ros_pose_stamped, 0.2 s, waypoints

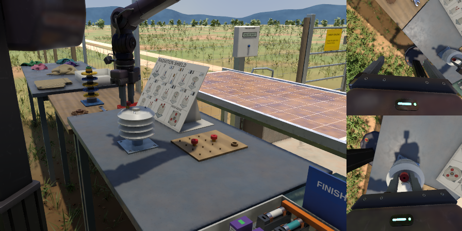R 360 -100 165, 0 0 -100, 98 -19 0, 31. L 461 318 443, 0 0 -100, 0 -100 0, 110. Base. Camera -511 -593 440, 89 32 -32, 34 -94 0
right_pose: {position: {x: 0.3601, y: -0.0999, z: 0.1654}, orientation: {x: 0.773, y: 0.635, z: 0.001, w: 0.000}}
right_gripper: {position: 0.0312}
left_pose: {position: {x: 0.4612, y: 0.3177, z: 0.4432}, orientation: {x: 1.000, y: 0.000, z: -0.001, w: 0.001}}
left_gripper: {position: 0.1100}
base: {forward: 0.0000, left: 0.0000, turn_left: 0.000}

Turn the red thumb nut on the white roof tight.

right_pose: {position: {x: 0.3597, y: -0.0999, z: 0.1653}, orientation: {x: 0.589, y: 0.808, z: 0.000, w: 0.000}}
left_pose: {position: {x: 0.4613, y: 0.3179, z: 0.4432}, orientation: {x: 1.000, y: 0.000, z: 0.000, w: 0.000}}
